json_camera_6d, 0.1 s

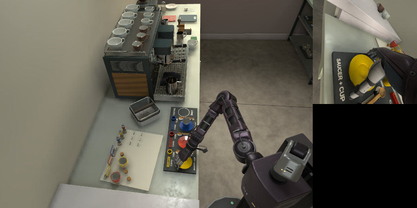R 175 361 1303, 6 67 74, -79 48 -38, 81, tips 15 -23 97, 18 101 97, 3 101 98, -11 102 95, -24 97 79. Base. Camera 1208, -8 -67 -74
{"arm": {"position": [0.175, 0.361, 1.303], "rotation": [0.606, 0.563, -0.562, -0.794, 0.478, -0.377], "gripper": 0.081, "thumb": [0.015, -0.023, 0.097], "index": [0.018, 0.101, 0.097], "middle": [0.003, 0.101, 0.098], "ring": [-0.011, 0.102, 0.095], "little": [-0.024, 0.097, 0.079]}, "base": [0.000, 0.000, 0.000]}

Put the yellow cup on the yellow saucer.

{"arm": {"position": [0.175, 0.361, 1.303], "rotation": [0.606, 0.563, -0.562, -0.794, 0.478, -0.377], "gripper": 0.081, "thumb": [0.011, -0.022, 0.096], "index": [0.017, 0.101, 0.097], "middle": [0.003, 0.101, 0.098], "ring": [-0.010, 0.101, 0.096], "little": [-0.024, 0.099, 0.077]}, "base": [0.000, 0.000, 0.000]}
